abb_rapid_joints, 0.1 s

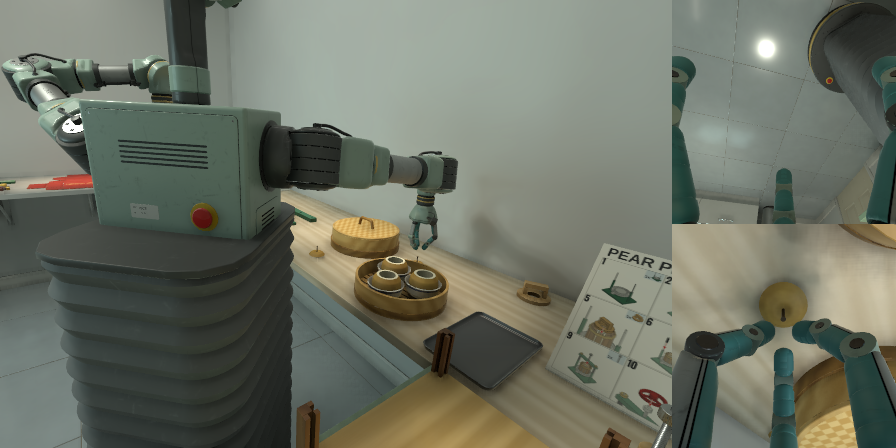R joints 80 49 -92 51 -117 94 79, 575 -495 84, 0 0 -100, 27 96 0, 18, tips 0 -17 147, 15 8 147, -15 8 147. L joints 129 60 -106 120 -105 119 -72, 376 299 351, 0 0 -100, 0 -100 0, 142, tips 0 82 147, 71 -41 147, -71 -41 147. Torso joints 416. Base. Camera -533 -336 490, 94 12 -30, 14 -99 5
T_ROB_R: MoveAbsJ [80.4,49.3,-92.0,51.1,-117.1,93.9,79.2], vmax, fine, tool0;
T_ROB_R: g_MoveTo 18.0;
T_ROB_R: Set_thumb [0.0,-17.3,146.9];
T_ROB_R: Set_index [14.6,8.1,146.7];
T_ROB_R: Set_middle [-14.8,8.2,146.7];
T_ROB_L: MoveAbsJ [128.9,60.4,-105.6,120.4,-105.0,119.1,-71.5], vmax, fine, tool0;
T_ROB_L: g_MoveTo 142.1;
T_ROB_L: Set_thumb [0.0,82.0,146.6];
T_ROB_L: Set_index [71.1,-41.0,146.5];
T_ROB_L: Set_middle [-71.1,-41.1,146.5];
Set_torso [416.2];
Set_base [0.0,0.0,0.0];

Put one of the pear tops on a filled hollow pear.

T_ROB_R: MoveAbsJ [79.5,49.0,-91.8,50.5,-116.9,93.1,79.3], vmax, fine, tool0;
T_ROB_R: g_MoveTo 18.2;
T_ROB_R: Set_thumb [0.0,-18.0,146.9];
T_ROB_R: Set_index [14.9,8.1,146.9];
T_ROB_R: Set_middle [-15.1,8.1,146.9];
T_ROB_L: MoveAbsJ [128.9,60.3,-105.6,120.3,-105.0,119.1,-71.5], vmax, fine, tool0;
Set_base [-0.1,0.0,0.0];
